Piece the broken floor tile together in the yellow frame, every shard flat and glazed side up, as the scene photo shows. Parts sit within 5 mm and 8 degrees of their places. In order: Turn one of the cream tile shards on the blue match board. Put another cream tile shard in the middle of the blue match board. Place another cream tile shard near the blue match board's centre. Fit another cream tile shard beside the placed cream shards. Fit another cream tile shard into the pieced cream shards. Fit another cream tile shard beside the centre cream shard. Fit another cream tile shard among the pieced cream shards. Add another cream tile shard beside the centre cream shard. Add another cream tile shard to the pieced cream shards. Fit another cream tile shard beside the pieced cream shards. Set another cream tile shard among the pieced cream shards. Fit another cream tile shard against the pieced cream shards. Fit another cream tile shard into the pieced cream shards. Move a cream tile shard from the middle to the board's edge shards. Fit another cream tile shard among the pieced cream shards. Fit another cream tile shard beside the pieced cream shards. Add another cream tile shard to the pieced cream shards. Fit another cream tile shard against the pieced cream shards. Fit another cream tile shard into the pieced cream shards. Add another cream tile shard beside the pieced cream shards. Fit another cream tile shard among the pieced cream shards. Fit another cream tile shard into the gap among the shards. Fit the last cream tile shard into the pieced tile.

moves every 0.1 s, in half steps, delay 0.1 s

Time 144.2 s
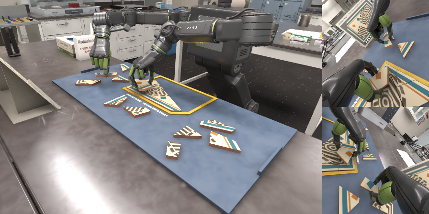C530 R447583467500600500503500400011t515529624i515565625m506545562r490542556l478541551e460540565 L486587450498600500595501532045t515484624i523425625m506425626r490458556l478459551e570526410

L528480484498500502500
L548480470498500506500e552486478
L566486458496498506500
L578492451496498506500
L586498447496498508500
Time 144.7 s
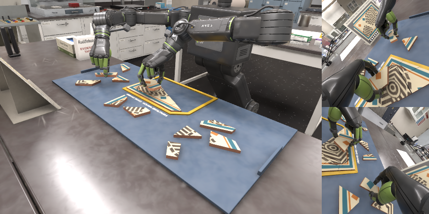C530 R447583467500600500503500400011t515529624i515565625m506545562r490542556l478541551e460540565 L498584443495600498594506533045t515484624i523425625m506425626r490458556l478459551e581524406

L588500445494498508500
L586500447494498508500
L580504451496498506500e610518495
L572510456496498504500e598520503
L552520468496500504500e570520506
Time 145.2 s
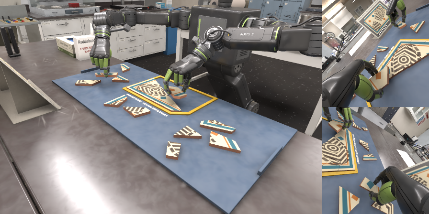C530 R447583467500600500503500400011t515529624i515565625m506545562r490542556l478541551e460540565 L520585427487599493593515534045t515484624i523425625m506425626r490458556l478459551e612529400

L532526482498500502500
L514516494
hold
L500498502
hold
